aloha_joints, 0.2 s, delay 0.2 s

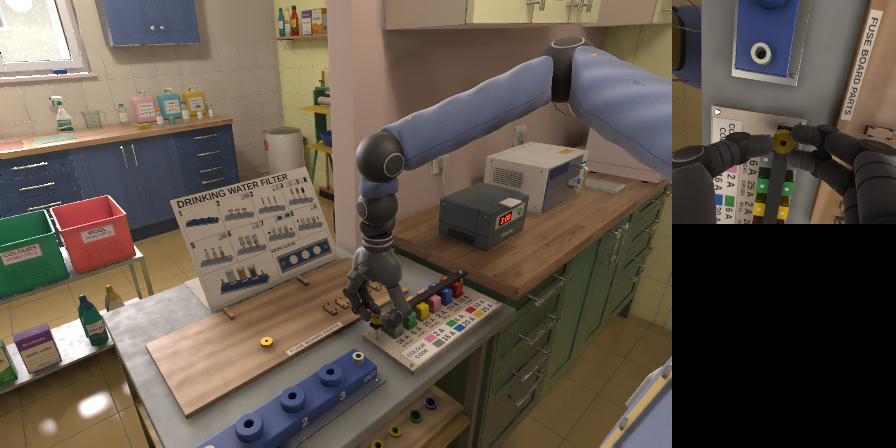R joints 108 37 -113 122 -73 6 164, 635 -159 52, 0 0 -100, 99 15 -1, 16, tips 0 -23 159, 15 17 160, -15 15 161. Torso joints 677. Base. Camera 107 310 596, 75 -52 -41, -59 -81 -4
[1.882, 0.651, -1.972, 2.129, -1.272, 0.099, 2.859, 0.11, 0.000, -0.023, 0.159, 0.015, 0.017, 0.160, -0.015, 0.015, 0.161, 0.677, 0.000, 0.000, 0.000]

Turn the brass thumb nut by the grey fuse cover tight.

[1.920, 0.639, -2.025, 2.137, -1.229, 0.108, 2.330, 0.17, 0.000, -0.026, 0.159, 0.015, 0.021, 0.160, -0.015, 0.020, 0.161, 0.676, 0.000, 0.000, 0.000]
